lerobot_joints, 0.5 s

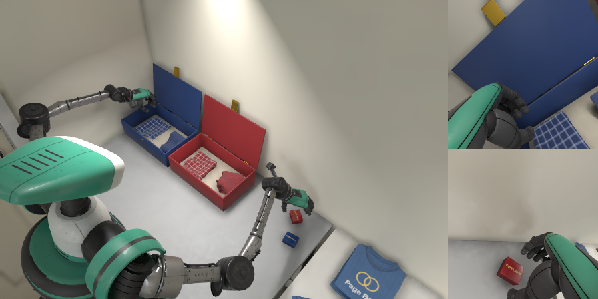R joints 62 35 -45 71 23 -79 59, 674 -325 73, 1 0 -100, 80 -60 1, 63, tips 15 8 125, 21 86 126, 4 86 125, -12 87 121, -27 89 109. L joints 113 74 -118 79 93 -26 5, 630 489 145, 25 0 -97, -97 2 -25, 23, tips 15 -28 124, 21 -65 125, 4 -66 126, -13 -66 121, -27 -68 110. Torso joints 227. Base. Camera -59 -652 1205, 50 47 -73, 68 -73 -1
{"right_j1.pos": 62.1, "right_j2.pos": 34.8, "right_j3.pos": -44.9, "right_j4.pos": 70.9, "right_j5.pos": 23.1, "right_j6.pos": -78.9, "right_j7.pos": 58.8, "right_grip.pos": 66, "right_thumb_x.pos": 14.8, "right_thumb_y.pos": 7.9, "right_thumb_z.pos": 124.6, "right_index_x.pos": 20.8, "right_index_y.pos": 86.2, "right_index_z.pos": 125.7, "right_middle_x.pos": 4.1, "right_middle_y.pos": 86.2, "right_middle_z.pos": 125.4, "right_ring_x.pos": -12.2, "right_ring_y.pos": 87.3, "right_ring_z.pos": 121.4, "right_little_x.pos": -27.5, "right_little_y.pos": 89.0, "right_little_z.pos": 109.3, "left_j1.pos": 112.6, "left_j2.pos": 73.8, "left_j3.pos": -117.5, "left_j4.pos": 78.6, "left_j5.pos": 92.6, "left_j6.pos": -26.0, "left_j7.pos": 5.1, "left_grip.pos": 23, "left_thumb_x.pos": 15.0, "left_thumb_y.pos": -28.1, "left_thumb_z.pos": 124.2, "left_index_x.pos": 21.2, "left_index_y.pos": -65.5, "left_index_z.pos": 125.2, "left_middle_x.pos": 3.7, "left_middle_y.pos": -65.7, "left_middle_z.pos": 125.6, "left_ring_x.pos": -12.6, "left_ring_y.pos": -66.0, "left_ring_z.pos": 121.5, "left_little_x.pos": -27.5, "left_little_y.pos": -68.1, "left_little_z.pos": 109.5, "t1.pos": 226.9, "forward.pos": 0.0, "left.pos": 0.0, "turn_left.pos": 0.0}

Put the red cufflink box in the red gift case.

{"right_j1.pos": 63.2, "right_j2.pos": 32.6, "right_j3.pos": -45.1, "right_j4.pos": 66.2, "right_j5.pos": 22.3, "right_j6.pos": -77.7, "right_j7.pos": 59.4, "right_grip.pos": 66, "right_thumb_x.pos": 15.0, "right_thumb_y.pos": 7.8, "right_thumb_z.pos": 124.4, "right_index_x.pos": 20.8, "right_index_y.pos": 85.7, "right_index_z.pos": 125.2, "right_middle_x.pos": 4.1, "right_middle_y.pos": 86.4, "right_middle_z.pos": 125.4, "right_ring_x.pos": -12.2, "right_ring_y.pos": 87.1, "right_ring_z.pos": 121.4, "right_little_x.pos": -27.4, "right_little_y.pos": 88.8, "right_little_z.pos": 109.3, "left_j1.pos": 112.6, "left_j2.pos": 73.7, "left_j3.pos": -117.5, "left_j4.pos": 78.6, "left_j5.pos": 92.8, "left_j6.pos": -25.9, "left_j7.pos": 4.9, "left_grip.pos": 24, "left_thumb_x.pos": 14.7, "left_thumb_y.pos": -27.9, "left_thumb_z.pos": 124.5, "left_index_x.pos": 21.2, "left_index_y.pos": -65.5, "left_index_z.pos": 125.2, "left_middle_x.pos": 3.7, "left_middle_y.pos": -65.8, "left_middle_z.pos": 125.6, "left_ring_x.pos": -12.7, "left_ring_y.pos": -66.2, "left_ring_z.pos": 121.6, "left_little_x.pos": -27.5, "left_little_y.pos": -68.2, "left_little_z.pos": 109.5, "t1.pos": 226.9, "forward.pos": 0.2, "left.pos": 0.0, "turn_left.pos": 0.0}
